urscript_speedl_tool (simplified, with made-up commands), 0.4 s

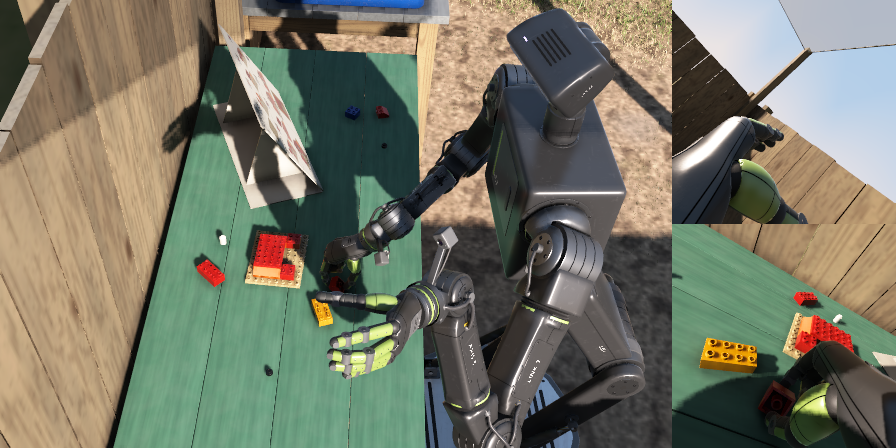R 26 1496 1162, -10 98 -16, -99 -8 15, 16, tips 15 24 124, 15 66 125, 7 44 64, -10 42 58, -22 41 52. L 8 890 629, -98 -16 -11, -16 35 92, 96, tips 15 12 123, 21 -106 124, 4 -106 125, -13 -107 122, -28 -104 102. Base. Camera 1512, 1 74 67, 100 -2 0

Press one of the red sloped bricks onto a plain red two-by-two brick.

right: speedl(in_tool([-0.021, -0.062, -0.011, -0.13, -0.05, 0.66]), a=5)
right: rq_move(255)
right: set_thumb([0.000, 0.000, 0.000])
right: set_index([0.000, 0.000, 0.000])
right: set_middle([0.000, 0.000, 0.000])
right: set_ring([0.000, 0.000, 0.000])
right: set_little([0.000, 0.000, 0.000])
left: speedl(in_tool([0.000, -0.001, -0.001, 0.00, 0.00, 0.00]), a=5)
left: rq_move(0)
left: set_thumb([0.000, 0.000, 0.000])
left: set_index([0.000, 0.000, 0.000])
left: set_middle([0.000, 0.000, 0.000])
left: set_ring([0.000, 0.000, 0.000])
left: set_little([0.000, 0.000, 0.000])
set_base([0.000, 0.000, 0.000])
